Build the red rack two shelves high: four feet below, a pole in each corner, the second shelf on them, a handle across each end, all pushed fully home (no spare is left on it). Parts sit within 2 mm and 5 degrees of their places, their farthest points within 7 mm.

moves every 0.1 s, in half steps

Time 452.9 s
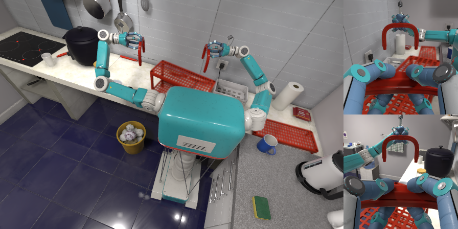C551 R571627485400501504503568573025t500481621i519500622m500519621r482500622e669665440 L465626489600500497498431428025t500517622i517500622m500479622r480500623e417668432

Ri463498471m501465474r536498471 Lt498471480i468506476m493533478r540505468 B495500493
Ri463498471m501465474r536498471 Lt498471480i468506476m493533478r540505468 B488500483
Ri463498471m501465474r536498471 Lt498471480i468506476m493533478r540505468 B481500473
Ri463498471m501465474r536498471 Lt498471480i468506476m493533478r540505468 B474500464
R501496496i463498471m501465474r536498471 L501496496t498471480i468506476m493533478r540505468 B467499453
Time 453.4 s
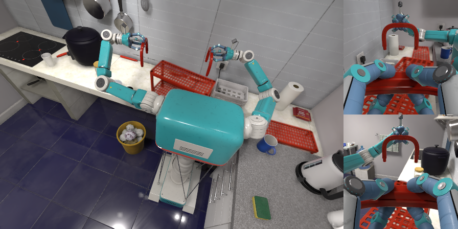C551 R575627477401501510508568573025t500481621i519500622m500519621r482500622e670665425 L469626487600500490493431428025t500517622i517500622m500479622r480500623e418668433

Ri463498471m501465474r536498471 Lt498471480i468506476m493533478r540505468 B462499443
Ri463498471m501465474r536498471 L501496498t498471480i468506476m493533478r540505468 B457498432
Ri463498471m502465474r536498471 L500498500t498471480i468506476m493533478r540505468 B452498421
R499498497i463498471m502465474r536498471 Lt498471480i468506476m493533478r540505468 B448498410
Ri463498471m502465474r536498471 L501498498t498471480i468506476m493533478r540505468 B445498401
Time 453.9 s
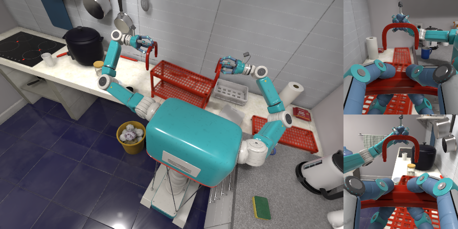C551 R585627445405501531523568569025t500481621i519500622m500519621r482500622e667665380 L484626478595500469478431431025t500517622i517500622m500479622r480500623e421668436

R503498499i463498471m502465474r536498471 L502498501t498471480i468506476m493533478r540505468 B443498396
Ri463498471m502465474r536498471 L500498500t498471480i468506476m493533478r540505468 B442497393
Ri463498471m502465474r536498471 Lt498471480i468506476m493533478r540505468 B441496392
Ri463498471m502465475r536497471 Lt498471480i468506477m493533478r540505468 B442495393
Ri463498471m502465475r536497471 Lt498471480i468506477m493533478r540505468 B445494395
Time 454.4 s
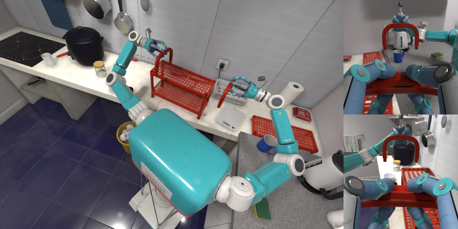C551 R590627403418501557542568560025t500481621i519500622m500519622r482500622e651665318 L503626464582500443459431440025t500517622i517500622m500479622r480500623e431668443

Ri463497471m502465475r536497471 Lt498471480i468506477m493533478r540505468 B448493398
Ri463497471m502465475r536497472 Lt498471480i468506476m493533478r540505468 B451492400
Ri463497471m502465475r536497472 Lt498471480i468506477m493533478r540505468 B454491405
Ri463497471m502465475r536497471 Lt498471480i468506477m493533478r540505468 B459490412
R499498502i463497471m502465475r536497471 Lt498471480i468506477m493533478r540505468 B464489419
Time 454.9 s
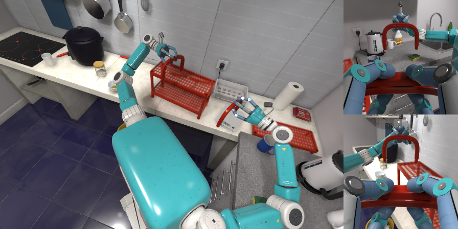C551 R587627373432501574554568549025t500481621i519500622m500519622r482500622e624665272 L516626451568500427447431451025t500517622i517500622m500479622r480500623e441668446

Ri463497471m502466475r536497471 Lt498471480i468506477m493533478r540505468 B469488426
Ri463497471m502466475r536497472 Lt498471480i468506477m493533478r540505468 B475487435
Ri463497471m502466475r536497472 L497498501t498471480i468506477m493533478r540505468 B482486445
Ri463497471m502466475r536497471 Lt498471480i468506477m493533478r540505468 B489485455
R503500503i463497471m502466475r536497471 Lt498471480i468506477m493533478r540505468
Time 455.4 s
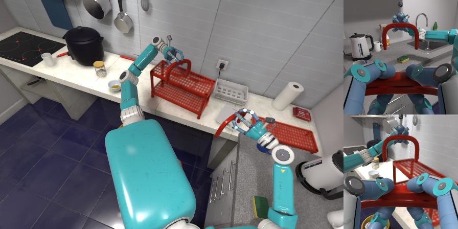C551 R584627356443501582560568541025t500481621i519500622m500519622r482500622e607665251 L524626443558500418441431458025t500517622i517500622m500479622r480500623e450668448

Ri463497471m502466475r536497471 Lt498471480i468506477m493533478r540505468 B498484484
R499498504i463497471m502466475r536497472 L499498502t498471480i468506477m493533478r540505468 B498483505
Ri463497471m502466475r536497472 Lt498471480i468506477m493533478r540505468 B497483519
Ri463497471m502466475r536497472 L490496497t498471480i468506477m493533478r540505468 B496483529
Ri463497471m502466475r536497472 L494498498t498471480i468506477m493533478r540505468 B495484534
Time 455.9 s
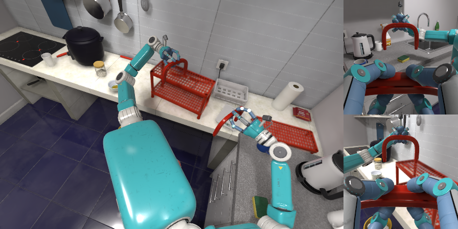C551 R580627359440501580559568544025t500481621i519500622m500519622r482500622e608665253 L516626443561500421442431456025t500517622i517500622m500479622r480500623e445668446

Ri463497471m502466475r536497472 Lt498472480i468506477m493533478r540505468 B495486538
R501500503i463497471m502466475r536497472 Lt498472480i468506477m493533478r540505468 B494487545
Ri463497471m502466475r536497472 Lt498471480i468506477m493533478r540505468 B493488552
Ri463497471m502466475r536497472 L496496499t498471480i468506477m493533478r540505468 B493490555
Ri463497471m502466475r536497472 Lt498472480i468506477m493533478r540505468 B493492558
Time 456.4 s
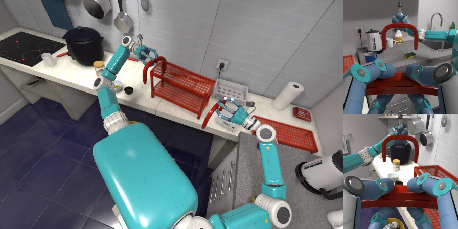C551 R565627372425501566549568554025t500481621i519500622m500519622r482500622e612665273 L486626442575500434452431446025t500517622i517500622m500479622r480500623e416668431

R501498503500498500500i463497471m502466475r536497472 Lt498472480i468506477m493533478r540505468 B493494567
Ri463497471m502466475r536497472 L496498499t498472480i468506477m493533478r540505468 B493496572
Ri463497471m502466475r536497472 Lt498472480i468506477m493533478r540505468 B493498575
R500498500i463497471m502466475r536497472 Lt498472480i468506477m493533478r540505468 B493500580
Ri463497471m502466476r536497472 Lt498472480i468506477m493533478r540505468 B493502583
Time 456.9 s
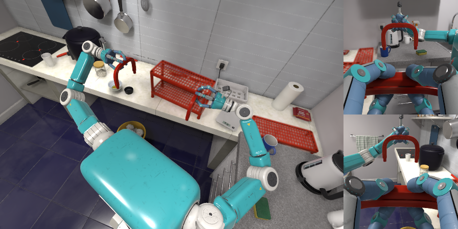C551 R541627386409501542532568566025t500481621i519500622m500519622r482500622e613665303 L445626431590500457469431435025t500517622i517500622m500479622r480500623e382668402

Ri463497471m502466476r536497472 Lt498472480i468506477m493533478r540505468 B493504584
Ri463497471m502466476r536497472 Lt498472480i468506477m493533478r540505468 B493507585
Ri463497471m502466476r536497472 L499498502t498472480i468506477m493533478r540505468 B493509585
Ri463497471m502466476r536497472 Lt498472480i468506477m493533478r540505468 B493511585
Ri463497471m502466476r536497472 Lt498472480i468506477m493533478r540505468 B493514584
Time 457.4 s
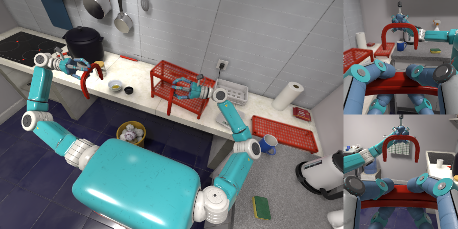C551 R513627393401501515511568572025t500481621i519500622m500519622r482500622e606665334 L408626409599500485489431428025t500517622i517500622m500479622r480500623e356668363

Ri463497471m502466476r536497472 Lt498472480i468506477m493533478r540505468 B492516581
Ri463497471m502466476r536497472 Lt498472480i468506477m492533478r540505468 B492518577
Ri463497471m502466476r536497472 Lt498472480i468506477m492533478r540505468 B492521575
Ri463497471m502466476r536497472 Lt498472480i468506477m492533478r540505468 B493523571
Ri463497471m502466476r536497472 Lt498472480i468506477m492533478r540505468 B494525566
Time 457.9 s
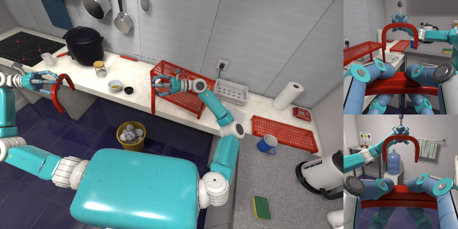C551 R490627393400501491494568573025t500481621i519500622m500519622r482500622e593665358 L384626385600500508506431428025t500517622i517500622m500479622r480500623e344668326

Ri463497471m502466476r536497472 Lt498472480i468506477m492533478r540505468 B495526561
Ri463497471m502466476r536497472 Lt498472480i468506477m492533478r540505468 B497528554
Ri463497471m502466476r536497472 Lt498472480i468506477m492533478r540505468 B499529550
Ri463497471m502466476r536497472 Lt498472480i468506477m492532478r540505468 B501530540
Ri463497471m502466476r536497472 L501498503t498472480i468506477m492532478r540505468 B502532526
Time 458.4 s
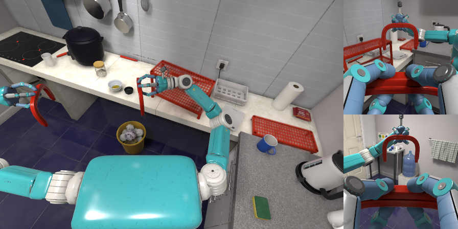C551 R476627391403501478484568571025t500481621i519500622m500519622r482500622e582665372 L373626367598500522516431429025t500517622i517500622m500479622r480500623e341668301

Ri463497471m502466476r536497472 Lt498472480i468506477m492532478r540505468 B503532514
Ri463497471m502466476r536497472 L502496501t498472480i468506477m492532478r540505468 B506533503
R502496494i463497471m502466476r536497472 Lt498472480i468506477m492532478r540505468 B514534488
R501498498500502500500t500526483i463497471m502466476r536497472 Lt498472480i468506477m492532478r540506468 B524534462
Ri463497471m502466476r536497472 L504502514t498472480i468506477m492532478r540506468 B532533440
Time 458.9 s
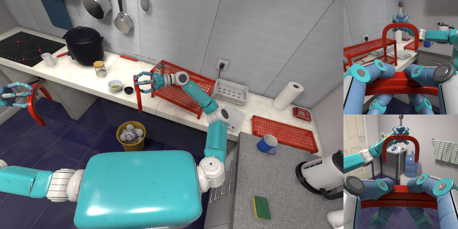C551 R474627397403501476483568571025t500481621i519500622m500519622r482500622e580665380 L371626371597500525518431430025t500517622i517500622m500479622r480500623e340668301

Ri463497471m502466476r536497472 Lt498472480i468507477m492532478r540506468 B540531425
R501496498i463497471m502466476r536497472 Lt498472480i468507477m492532478r540506468 B548528414
Ri463497471m502466476r536497472 L501498503t498472480i468507477m492532478r540506468 B554525407
R504500506i463497471m502466476r536497472 Lt498472480i468507477m492532478r540506468 B559522400
Ri463497471m502466476r536497472 L504498501500502500500t498472480i468507477m492532478r540506468 B563519395
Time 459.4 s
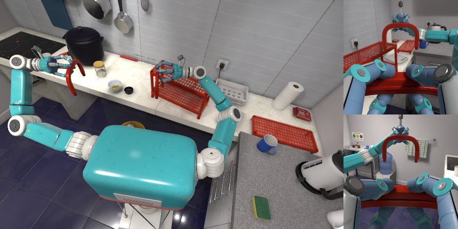C551 R498627423400501499500568573025t500481621i519500622m500519622r482500622e596665383 L392626422600500502501431428025t500517622i517500622m500479622r480500623e345668356

Ri463497471m502466476r536497472 L500498500t498472480i468507477m492532478r540506468 B564515395
R504498501i463497471m502466476r536497472 Lt498472480i469507477m492532478r540506468 B564512396
Ri463497471m502466476r536497472 Lt498472480i469507477m492532478r540506468 B562509400
R501498498i463497471m502466476r536497472 Lt498472480i469507477m492532478r540506468 B558506407
Ri463497471m502466476r536497472 Lt498472480i469507477m492532478r540506468 B552503414
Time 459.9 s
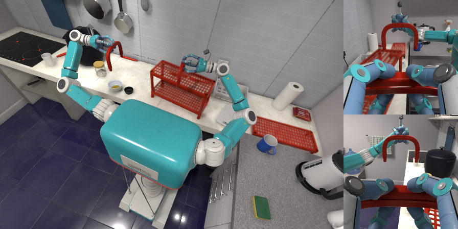C551 R530627445403501523518568571025t500481621i519500622m500519622r482500622e617665381 L427626471597500476483431430025t500517622i517500622m500479622r480500623e369668425

Ri463497471m502466476r536497472 Lt498472480i469507477m492532479r540506468 B544501426
Ri463497471m502466476r536497472 Lt498472480i469507477m492532479r540506468 B534499444
Ri463497471m502466476r536497472 L496496494500498500500t498472481i469507478m492532479r540506468 B524497463
R494494494i463497471m502466476r536497472 L492494491t498472481i469507478m492532479r540506468 B514495482
R494494494i463497470m502466476r536497472 L492494491t498472481i469507478m492532479r540506468
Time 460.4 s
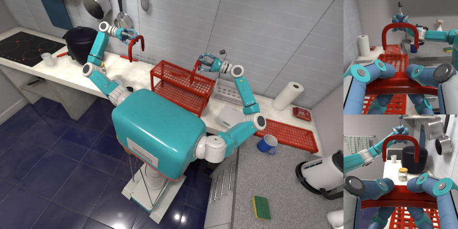C551 R553627453408501540530568566025t500481621i519500622m500519622r482500622e627665374 L456626496592500460471431434025t500517622i517500622m500479622r480500623e390668460

Ri463497470m502466476r536497472 Lt498472480i469507477m492532479r540506468
R495496496i463497471m502466476r536497472 Lt498472480i469507477m492532479r540506468
Ri463497471m502466476r536497472 Lt498472481i469507478m492532479r540506468
Ri463497471m502466476r536497472 Lt498472481i469507478m492532479r540506468
Ri463497470m502466476r536497472 Lt498472481i469507478m492532479r540506468
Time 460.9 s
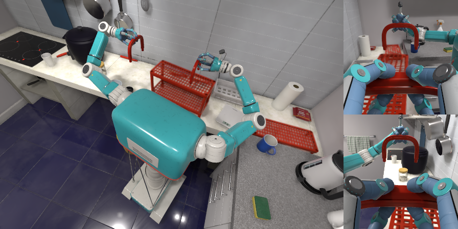C551 R553627454408501540530568567025t500481621i519500622m500519622r482500622e627665375 L456626496592500461472431434025t500517622i517500622m500479622r480500623e390668460

Ri463497470m502466476r536497472 Lt498472481i469507478m492532479r540506468
Ri463497471m502466476r536497472 Lt498472481i469507478m492532479r540506468
Ri463497471m502466476r536497472 Lt498472481i469507478m492532479r540506468
Ri463497471m502466476r536497472 Lt498472481i469507478m492532479r540506468
R508498496i463497470m502466476r536497472 L504498499t498472481i469507478m492532479r540506468 B500500500
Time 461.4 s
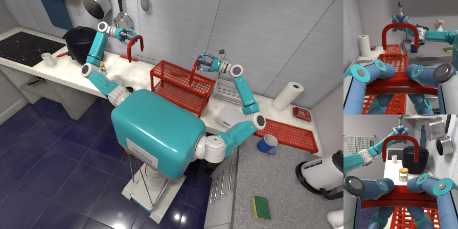C551 R552627453408501540530568567025t500481621i519500622m500519622r482500622e627665375 L455626495592500461472431434025t500517622i517500622m500479622r480500623e389668460

R527502496500502500500i463497470m502466476r536497472 L516500501500502500500t498472481i469507478m492532479r540506468e518514516
R552508496500506500500i463497471m502466476r536497472 L539504504t498472481i469507478m492532479r540506468e536530531
R577516497500508500500i463497471m502466476r536497472 L563510514500504500500t498472481i469507478m492532479r540506468e552534540
R589520497500508500500i463497470m502466476r536497471 L580514518500506500500t498472481i469507478m492532479r540506468e570534550
R592522494500508500500i463497470m502466476r536497472 L591516517502508501500t498472481i469507478m492532479r540506468e585538550
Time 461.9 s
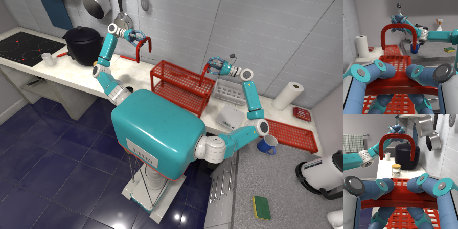C551 R570631452411501545533568565025t500481621i519500622m500519622r482500622e631668368 L471629498590500457469431435025t500517622i517500622m500479622r480500623e401675468

R582528493500506500500i463497470m502466476r536497471 L595520518502506501500t498472481i469507478m492532479r540506468e583530544
R564534496500504500500i463497471m502466476r536497472 L591524519500506500500t498472481i469507478m492532479r540506468e567516532
R541534496500504500500i463497471m502466476r536497472 L571528515t498472481i469507478m492532479r540506468
R520530496i463497471m502466477r536497472 L549534510501504498500t498472481i469507478m492532479r540506468
R507520498i463497470m502466476r536497472 L528532505t498472481i469507478m492532479r540506468
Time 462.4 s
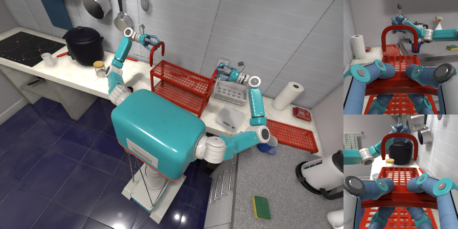C551 R584640452413501549536568564025t500481621i519500622m500519622r482500622e633674362 L491638502588500452465431437025t500517622i517500622m500479622r480500623e418681476

Ri463497470m502466476r536497472 L512524502500500500500t498472481i469507478m492532479r540506468
Ri463497470m502466476r536497472 L503514499t498472481i469507478m492532479r540506468
Ri463497470m502466476r536497471 L499504497t498472481i469507478m492532479r540506468
Ri463497470m502466476r536497471 Lt498472481i469507478m492532479r540506468
Ri463497471m502466477r536497472 Lt498472481i469507478m492532479r540506468
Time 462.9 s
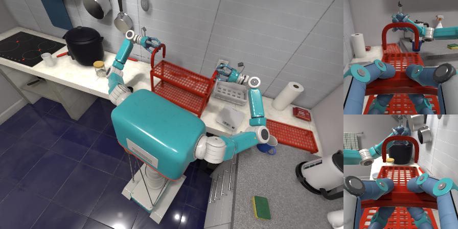C551 R584641452413501548536568564025t500481621i519500622m500519622r482500622e633675362 L492641503588500452465431436025t500517622i517500622m500479622r480500623e419683476

Ri463497471m502466477r536497472 Lt498472481i469507478m492532479r540506468
R499500497i463497470m502466476r536496472 Lt498472481i469507478m492532479r540506468
R499504496i463497470m502466476r536496472 Lt498472481i469507478m492532479r540506468
R497510495i463497470m502466476r536496472 Lt498472481i469507478m492532479r540506468
R497516497i463497470m502466476r536496471 Lt498472481i469507478m492532479r540506468
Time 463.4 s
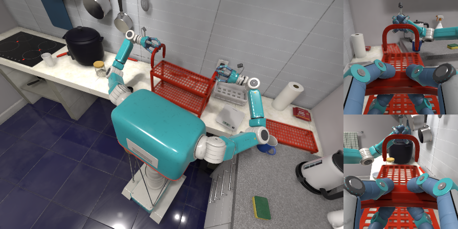C551 R584643452413501548536568564025t500481621i519500622m500519622r482500622e633676361 L492641503588500452465431437025t500517622i517500622m500479622r480500623e419683476

R497516497499500502500i463497470m502466476r536496471 Lt498472481i469507478m491532479r540506468
R497512497i463497470m502466476r536496472 Lt498472481i469507478m491532480r540506468
R499506497i463497470m502466476r536496472 Lt498472481i469507478m491532480r540506468
Ri463497470m502467476r536496472 Lt498472481i469507478m491532480r540506468
Ri463497470m502467476r536496471 Lt498472481i469507478m491532479r540506468
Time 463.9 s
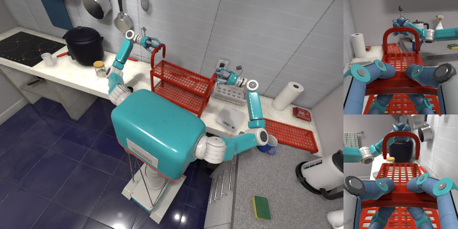C551 R584646452412500548535569563025t500481621i519500622m500519622r482500622e633679360 L492641503588500452465431436025t500517622i517500622m500479622r480500623e419683476

Ri463497470m502467476r536496471 Lt498472481i469507478m491532479r540506468
Ri463497470m502467476r536496472 Lt498472481i469507478m491532479r540506468
R498498499i463497470m502467476r536496472 Lt498472481i469507478m491532480r540506468
R498502499500498500500i463497470m502467476r536496472 Lt498472481i469507478m491532480r540506468
R498504499i463497470m502467476r536496471 Lt498472481i469507478m491532480r540506468
R499504497i463496471m502467477r536496472 Lt498472481i469507478m491532479r540506468
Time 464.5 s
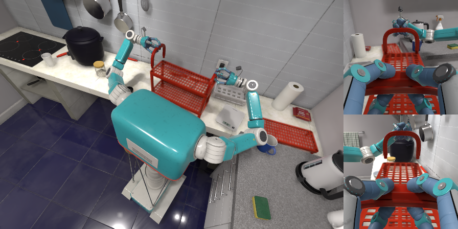C551 R584647452412500548534569564025t500481621i519500622m500519622r482500622e633679361 L492641503588500452465431436025t500517622i517500622m500479622r480500623e419683476

R499506497i463496471m502467477r536496472 Lt498472481i469507478m491531479r540506468
R499506497i463496471m502467477r536496472 Lt498472481i469507478m491531480r540506468
R499508497i463496472m502467477r536496472 Lt498472481i469507478m491531480r540506468
R498514499t500525484i463496472m502467477r536496472 Lt498472481i469507478m491531480r540506468
R498522499i463496471m502467476r535496472 Lt498472481i469507478m491531480r540506468
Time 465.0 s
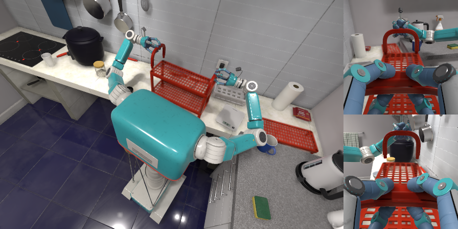C551 R584648452412499548534569564025t500480621i519500622m500519622r482500622e632680360 L492641503588500452465431436025t500517622i517500622m500479622r480500623e419683476

R498528499i463496471m502467477r535496472 Lt498472481i469508478m491531480r540506468
R500526500i463496471m502467477r535496472 Lt498472481i469508478m491531480r540506468
R500512500t500526482i463496471m502467477r535496472 Lt498472481i469508478m491531480r540506468
Rt500526483i463496471m503467477r535496472 Lt498472481i469508478m491531480r540506468
Ri463496471m503467477r535496472 Lt498472481i469508478m491531480r540506468
Ri463496471m503467477r535496472 Lt498472481i469508478m491531480r540506468
Ri463496471m503467477r535496472 Lt498472481i469508478m491531480r540506468
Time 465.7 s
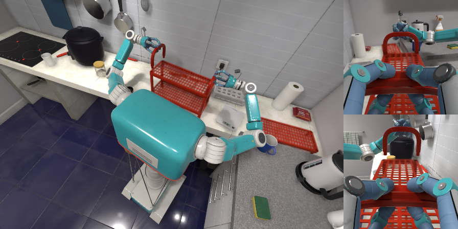C551 R584651452412499548534569564025t500481621i519500622m500519622r482500622e632682360 L492641503588500452465431436025t500517622i517500622m500479622r480500623e419683476

Ri463496471m503467477r535496472 Lt498472481i469508478m491531480r540506468
R499508497i463496471m503467477r535496472 Lt498472481i469508478m491531480r540506468
R499514497i463496471m503467477r535496472 Lt498472481i469508478m491531480r540506468
R501522498i463496471m503468477r535496473 Lt498472481i469508478m491531480r540506468
R502528501499500497500i463496471m503468478r535496473 Lt498472481i469508478m491531480r540506468
R504532501m500465473r535500472 Lt498472481i469508478m491531480r540506468
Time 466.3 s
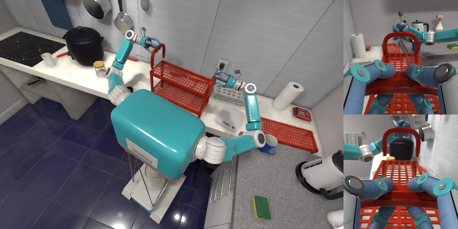C551 R584652452412498548534568565025t500480622i519500622m500519621r483500621e632683360 L491640502588500452465431436025t500517622i517500622m500479622r480500623e419683476

R508532502 Lt498472481i469508478m491531480r540506468
R508526502 Lt498472481i469508478m491531480r540506468
R508520502 Lt498472481i469508478m491531480r540506468
R506512502 Lt498472481i469508478m491531480r540506468
R506506502 Lt498472481i470508478m491531480r540506468
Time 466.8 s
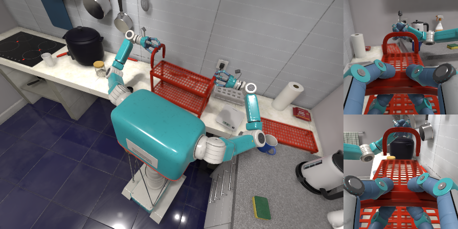C551 R584651452412499548534568564025t500480621i519500622m500519621r483500621e632683360 L492641503588500452465431436025t500517622i517500622m500479622r480500623e419683476

R506502502 Lt498472481i470508478m491531480r540506468
Lt498472481i470508479m491531480r540506468
R504502499 Lt498472481i470508479m491531480r540506468
Lt498472481i470508479m491531480r540506468
Lt498472481i470508478m491531480r540506468
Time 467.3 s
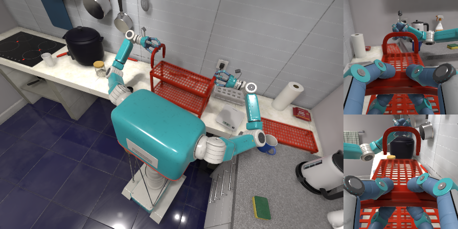C551 R584651452412500547534569564025t500480621i519500622m500519621r482500621e632682360 L492641503588500452465431436025t500517622i518500622m500479622r480500623e419683476

Rt500514493i478500489m500480489r521500489 Lt498472481i470508478m491531480r540507468
Rt500500501i499500500m500499500r501500500 Lt498472481i470508479m491531480r540507468
Rt500499500i501500500m500501500r499500500 Lt498472481i470508479m491531480r540507468
Rt500498500i502500500m500502500r498500500 Lt498472481i470508479m491531480r540507468
Rt500497499i503500499m500502499r498500499 Lt498472481i470508479m491531480r540507468
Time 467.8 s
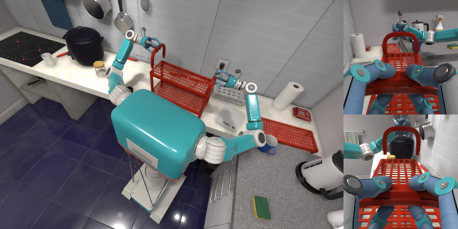C551 R585652452412500547534569564030t500477622i522500623m500521622r480500622e632682360 L492641503588500452465431436025t500517622i518500622m500479622r480500623e419683476

Rt500492500i509500500m500509500r490500500 Lt498472481i470508479m491531480r540507468
Rt500486500i514500500m500514500r484500500 Lt498472481i470508479m491531480r540507468
Rt500485501i515500500m500512501r487500501 Lt498472481i470508479m491531480r540507468
Rt500493501i508500500m500507501r493500501 Lt498472481i470508479m491531480r540507468
Rt500500501i502500501 Lt498472481i470508479m491531480r540507468
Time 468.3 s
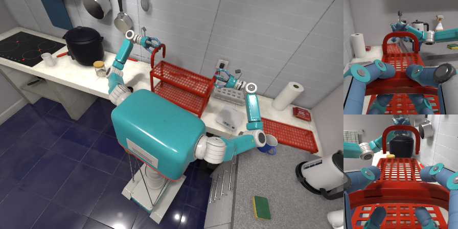C551 R585652452412500548535569564058t500462623i536500623m500534623r466500623e632682360 L492641503588500452465431436025t500517622i518500622m500479622r480500623e419683476

Ri498500500 Lt498472481i470508479m491531480r540507468
Ri498500500 Lt498472481i470508479m491531480r540507468
Rt500501500 Lt498472481i470508479m491531480r540507468
Lt498472481i470508479m491531480r540507468
Lt498472481i470508479m491531480r540507468
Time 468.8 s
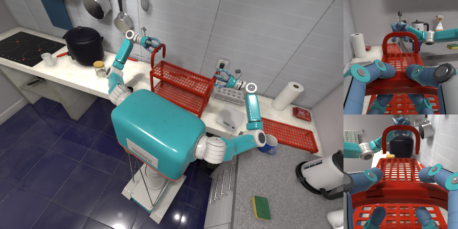C551 R585652452412500548535569564056t500465623i535500623m500535623r465500623e632682360 L492641503588500452465431436025t500517622i518500622m500479622r480500623e419683476

L497500495t498472481i470508479m491531480r540507468
L496506492t498472481i470508479m491531480r540507468
L492512491500498500500t498472481i470508479m491531480r540507468
L491516489498496499500t498472481i470508479m491531480r540507468
L491516489498496499500t498472481i470508479m491531480r540507468
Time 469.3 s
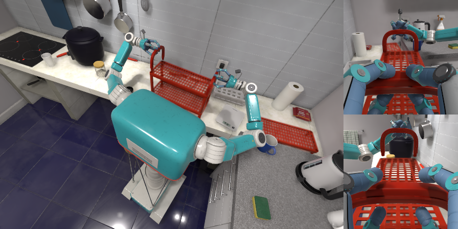C551 R585652452412500548535569564056t500465623i535500623m500535623r465500623e632682360 L490644501589499454467430436025t500517622i518500622m500479622r480500623e416686474

L495514490t498472481i470508479m491531480r540507468
L497508495500498500500t498472481i470508479m490531480r540507468
Lt498472481i470508479m490531480r540507468
Lt498472481i470508479m490531480r540507468
L499498497t498472481i470508479m490531480r540507468
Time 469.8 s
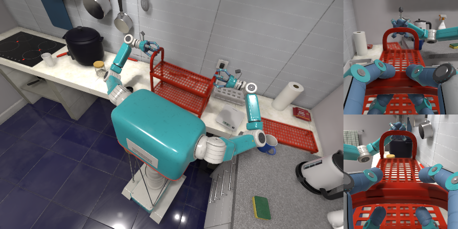C551 R585652452412500548535569564056t500465623i535500623m500535623r465500623e632682360 L490646500589499455467430436025t500517622i518500622m500479622r480500623e414688472

Lt498472481i470508479m490531480r540507468
L499498497501500498500t498472481i470508479m490531480r540507468
L498498499t498472481i470508479m490531480r540507468
Lt498472481i470508479m490531480r540507468
L499498497t498472481i470508479m490531480r540507468
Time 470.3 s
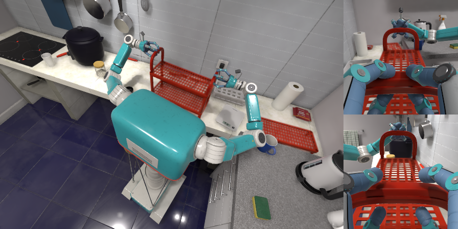C551 R585652452412500548535569564056t500465623i535500623m500535623r465500623e632682360 L490646501589499455467431436025t500517622i518500622m500479622r480500623e414688472

L499498497t498472481i470508479m490531480r540507468
Lt498472481i470508479m490531480r540507468
Lt498472481i470508479m490531480r540507468
Lt498472481i470508479m490531480r540507468
L498500499t498472481i470508479m490531480r540507468
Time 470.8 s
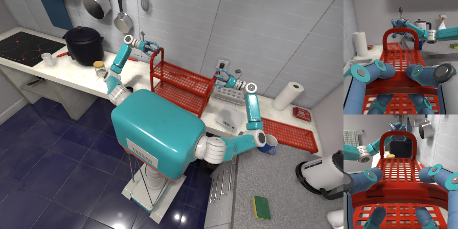C551 R585652452412500548535569564056t500465623i535500623m500535623r465500623e632682360 L490646500589499455467431436025t500517622i518500622m500479622r480500623e414688472

L498502499502498501500t498472481i470508479m490531480r540507468
L499502497t498472481i470508479m490531480r540507468
L499504497500500500500t498472481i470508479m490531480r540507468
L499506497t498472481i470508479m490531480r540507468
L498510499t498472481i470508479m490531480r540507468
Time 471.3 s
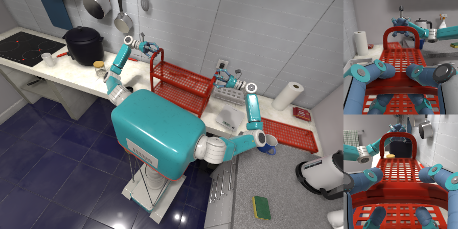C551 R585652452412500548535569564056t500465623i535500623m500535623r465500623e632682360 L490648500590499456467431436025t500517623i518500622m500479622r480500622e414689472

L500512500t498472481i470509479m490531480r539507468
L501520498t498472481i470509479m490530480r539507468
L500526500t498472481i470509479m490530481r539507468
L499522502t498472481i470509479m490530481r539507469
L498508499t498472481i470509479m490530481r539507468
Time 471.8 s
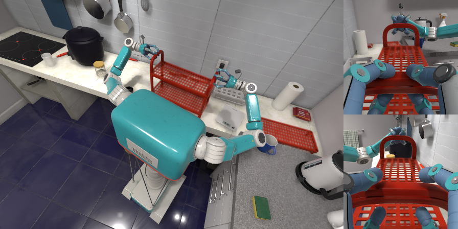C551 R585652452412500548535569564056t500465623i535500623m500535623r465500623e632682360 L490652501590498456467431436025t500517623i518500622m500479622r480500622e414692470

Lt498472481i470509479m490530481r539507468
Lt498472481i470509479m490530481r539507468
Lt498472481i470509479m490530481r539507469
Lt498472481i470509479m490530481r539507469
Lt498472481i470509479m490530481r539507469
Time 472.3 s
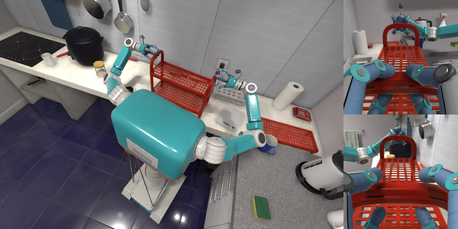C551 R585652452412500548535569564056t500465623i535500623m500535623r465500623e632682360 L490652500590498456467431436025t500517623i518500622m500479622r480500622e414692470

L500506500t498472481i470509479m490530481r539507469
L500514500t498472481i470509479m490530481r539507469
L503520499t498472481i470509479m490530481r539507469
L504526499t498471480i469509478m490530481r540507467
L504530501i462500469m500537472r538500470
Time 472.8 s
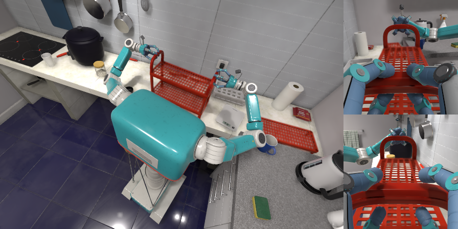C551 R585652452412500548535569564056t500465623i535500623m500535623r465500623e632682360 L490652500590497456466431436025t500518623i518500622m500480622r481500622e414692470

L506530502
L508524502
L506518502
L506510502
L506504502
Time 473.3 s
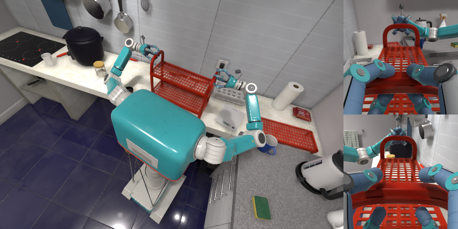C551 R585652452412500548535569564056t500465623i535500623m500535623r465500623e632682360 L491652500590498456467431436025t500518623i518500622m500480622r481500622e414692470

L504500501
hold
hold
Lt500477486i469500479m500530481r531500479
Lt500491496i488500495m500511495r512500495
